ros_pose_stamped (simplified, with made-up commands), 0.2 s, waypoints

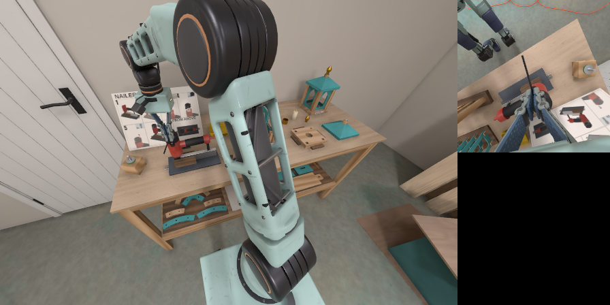R 510 200 224, 0 0 -100, 26 97 0, 3. Base. Camera -4 111 616, 66 -20 -72, -30 -96 0
pose: {position: {x: 0.5103, y: 0.2000, z: 0.2240}, orientation: {x: -0.131, y: -0.991, z: -0.001, w: 0.000}}
gripper: {position: 0.0029}
base: {forward: 0.0000, left: 0.0000, turn_left: 0.000}

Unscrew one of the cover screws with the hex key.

pose: {position: {x: 0.5097, y: 0.1981, z: 0.2230}, orientation: {x: 0.121, y: -0.993, z: -0.001, w: 0.000}}
gripper: {position: 0.0000}
base: {forward: -0.0002, left: -0.0003, turn_left: 0.000}
